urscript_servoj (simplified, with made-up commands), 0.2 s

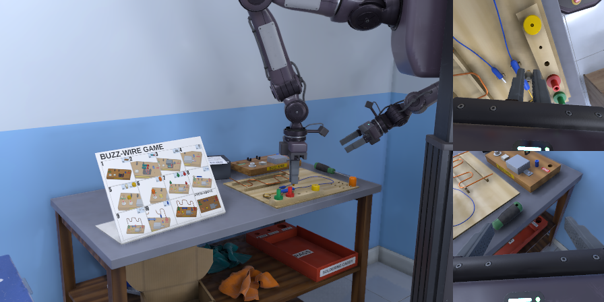R joints 64 11 -113 71 -6 14 60, 447 186 88, 1 84 -54, 100 -1 0, 110. L joints 45 106 -119 127 -19 -24 10, 110 397 56, -1 0 -100, -99 -17 0, 11. Torso joints 739. Base. Camera -1231 496 459, 97 8 -23, 8 -100 0
right: servoj([1.1094, 0.1868, -1.9727, 1.2358, -0.1063, 0.2431, 1.0527])
right: rq_move(0)
left: servoj([0.7869, 1.8421, -2.0754, 2.2124, -0.3282, -0.4251, 0.1691])
left: rq_move(228)
set_torso([0.739])
set_base([0.000, 0.000, 0.0000])

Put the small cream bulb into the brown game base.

left: servoj([0.8732, 1.8416, -1.9567, 2.1568, -0.5335, -0.3412, 0.5416])
left: rq_move(235)
set_base([0.000, 0.000, -0.0002])
